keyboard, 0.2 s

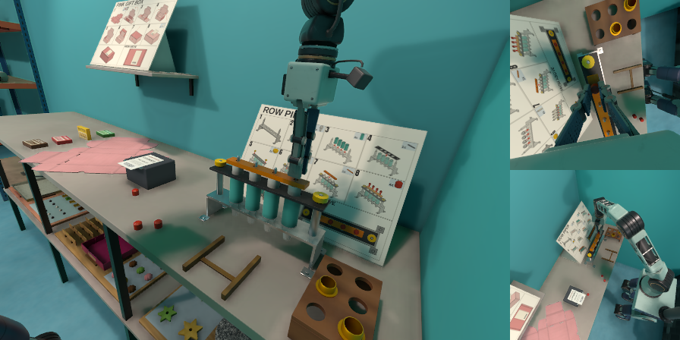R 100 158 419, 0 100 0, -56 0 -83, 18. Base. Camera 1165, 3 39 92, 100 -8 0

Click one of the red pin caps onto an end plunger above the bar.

> f4 x18
